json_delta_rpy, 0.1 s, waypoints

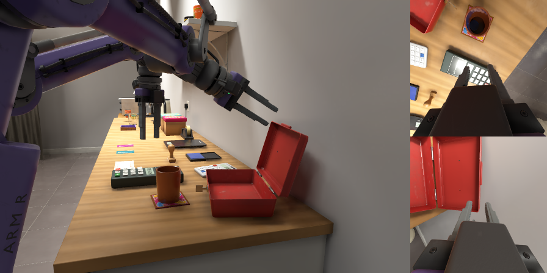R 622 -161 259, 66 -57 -49, 22 -48 85, 29. L 589 191 179, -3 1 -100, -97 23 4, 40. Camera -37 -350 323, 86 48 -18, 49 -87 1

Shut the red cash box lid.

{"right": {"position": {"x": 51.1, "y": 3.9, "z": -20.8}, "rotation": {"roll": -9.9, "pitch": -5.3, "yaw": 6.7}}, "left": {"position": {"x": 0.2, "y": 0.2, "z": -0.4}, "rotation": {"roll": -0.2, "pitch": -0.4, "yaw": -0.3}}}
